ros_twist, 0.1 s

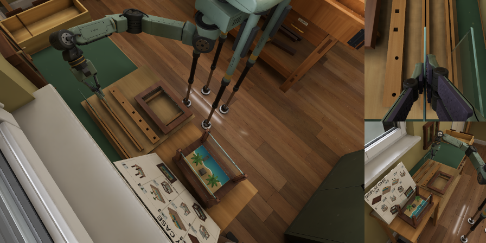R 783 -79 118, -1 56 -83, 100 2 0, 2. Base. Camera 833 483 894, -30 -27 -91, -77 64 7

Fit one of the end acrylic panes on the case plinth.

twist: {linear: {x: 0.000, y: 0.001, z: 0.031}, angular: {x: 0.00, y: 0.00, z: 0.00}}
gripper: {position: 0.000}
cmd_vel: {linear: {x: 0.000, y: 0.000}, angular: {z: 0.00}}
